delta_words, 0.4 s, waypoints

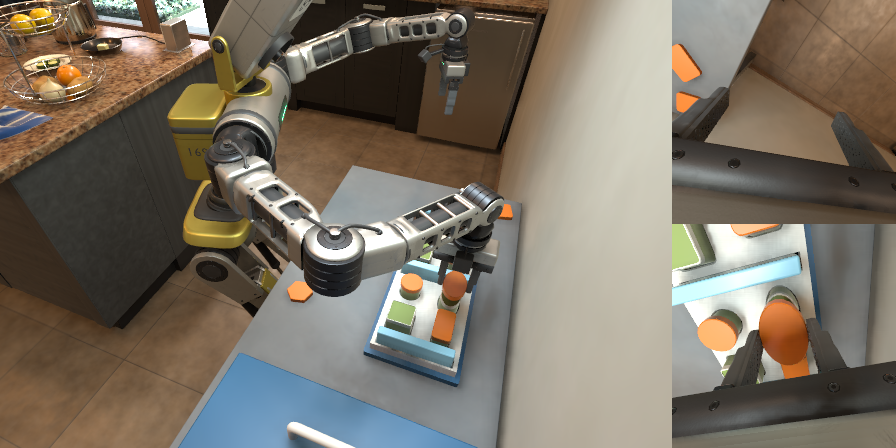R 244 658 538, -1 100 0, 93 1 -37, 47. L 313 535 1106, 0 100 0, 4 0 100, 110. Base. Camera 767, 0 68 74, 100 0 0

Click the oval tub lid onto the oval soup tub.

R left 1 down 29 ccw 1 close 10 L right 0 B500500500
